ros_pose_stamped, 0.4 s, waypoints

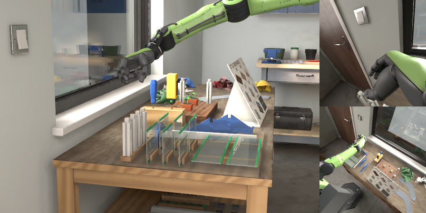R 321 -815 259, 72 17 -68, 22 -98 -1, 34, tips 15 22 125, 24 71 126, 6 71 125, -10 41 66. Base. Camera 1717 -418 451, -96 -21 -19, -22 98 0
pose: {position: {x: 0.3213, y: -0.8145, z: 0.2592}, orientation: {x: -0.911, y: -0.097, z: -0.398, w: 0.050}}
gripper: {position: 0.0341}
thumb: {thumb_x: 0.0152, thumb_y: 0.0221, thumb_z: 0.1247}
index: {index_x: 0.0236, index_y: 0.0712, index_z: 0.1255}
middle: {middle_x: 0.0064, middle_y: 0.0712, middle_z: 0.1252}
ring: {ring_x: -0.0099, ring_y: 0.0407, ring_z: 0.0657}
base: {forward: 0.0000, left: 0.0000, turn_left: 0.000}

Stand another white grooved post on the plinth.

pose: {position: {x: 0.3219, y: -0.8145, z: 0.2590}, orientation: {x: -0.911, y: -0.097, z: -0.398, w: 0.050}}
thumb: {thumb_x: 0.0154, thumb_y: 0.0227, thumb_z: 0.1247}
middle: {middle_x: 0.0064, middle_y: 0.0705, middle_z: 0.1251}
ring: {ring_x: -0.0099, ring_y: 0.0406, ring_z: 0.0658}
base: {forward: 0.0400, left: 0.0004, turn_left: 0.019}
